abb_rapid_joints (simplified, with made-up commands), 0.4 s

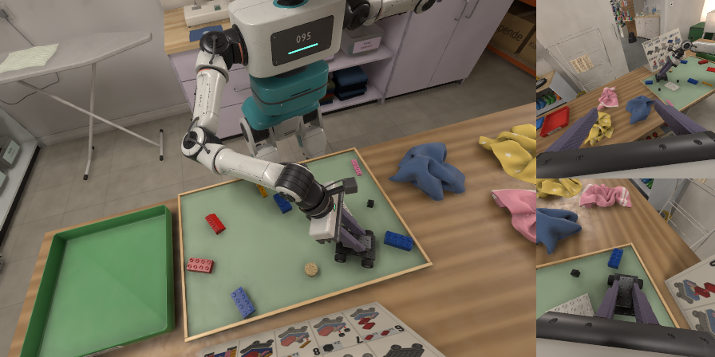R joints 66 32 -55 73 -104 68 -21, 662 -125 68, 38 48 -79, 78 -62 0, 30. L joints -11 81 82 121 -66 98 4, 334 368 409, 76 -34 -55, -48 -87 -13, 128. Torso joints 322. Base. Camera 815 -379 674, -57 17 -80, 41 91 -9
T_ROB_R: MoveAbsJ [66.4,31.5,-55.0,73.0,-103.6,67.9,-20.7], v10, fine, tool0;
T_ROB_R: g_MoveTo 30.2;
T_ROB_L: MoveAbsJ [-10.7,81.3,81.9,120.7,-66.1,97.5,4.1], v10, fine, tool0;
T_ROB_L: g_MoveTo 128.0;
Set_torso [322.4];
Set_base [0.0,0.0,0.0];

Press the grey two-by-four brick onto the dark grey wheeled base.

T_ROB_R: MoveAbsJ [65.9,30.2,-56.2,70.3,-104.1,67.8,-21.8], v50, fine, tool0;
T_ROB_R: g_MoveTo 0.1;
T_ROB_L: MoveAbsJ [-10.9,81.6,81.6,120.6,-66.3,97.1,4.1], v10, fine, tool0;
Set_base [-0.3,0.0,0.0];
